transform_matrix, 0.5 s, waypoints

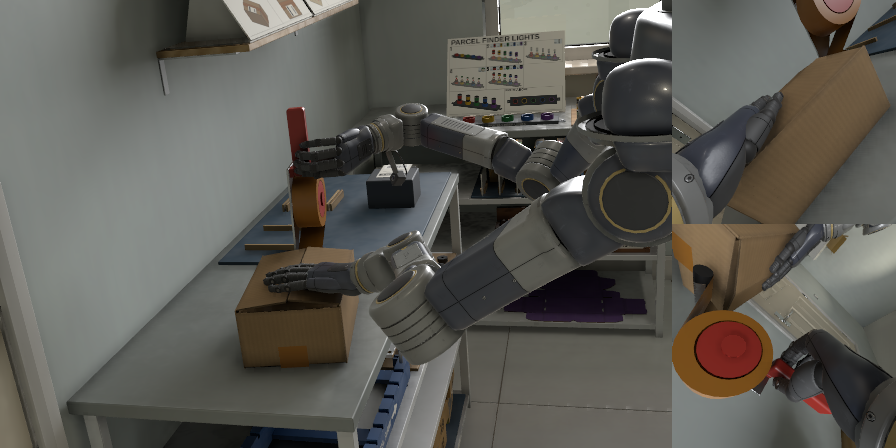R 681 -370 267, 98 18 -3, -18 97 -13, 16, tips 15 31 124, 20 62 125, 6 61 125, -12 59 120, -28 57 108. L 600 -163 58, 45 -10 -89, -87 20 -46, 29, tips 54 -105 73, 26 -144 96, 4 -153 102, -18 -145 97, -40 -122 86. Base. Camera 105 1021 668, 33 -88 -33, -94 -31 -11
right matrix: -0.004 -0.184 0.983 0.681 -0.136 0.974 0.182 -0.370 -0.991 -0.133 -0.029 0.267; gripper: 0.016; thumb: 0.015 0.031 0.124; index: 0.020 0.062 0.125; middle: 0.006 0.061 0.125; ring: -0.012 0.059 0.120; little: -0.028 0.057 0.108
left matrix: -0.220 -0.868 0.445 0.600 -0.975 0.197 -0.099 -0.163 -0.002 -0.456 -0.890 0.058; gripper: 0.029; thumb: 0.054 -0.105 0.073; index: 0.026 -0.144 0.096; middle: 0.004 -0.153 0.102; ring: -0.018 -0.145 0.097; little: -0.040 -0.122 0.086
base: 0.000 0.000 0.000

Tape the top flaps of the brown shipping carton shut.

right matrix: -0.007 -0.181 0.983 0.682 -0.133 0.975 0.179 -0.371 -0.991 -0.130 -0.031 0.268; gripper: 0.000; thumb: 0.009 0.068 0.106; index: 0.020 0.038 0.115; middle: 0.005 0.051 0.121; ring: -0.011 0.053 0.118; little: -0.027 0.057 0.109
left matrix: -0.218 -0.875 0.432 0.596 -0.976 0.198 -0.092 -0.162 -0.005 -0.441 -0.897 0.040; thumb: 0.055 -0.104 0.075; index: 0.027 -0.142 0.096; middle: 0.005 -0.153 0.102; ring: -0.018 -0.144 0.098; little: -0.040 -0.123 0.084
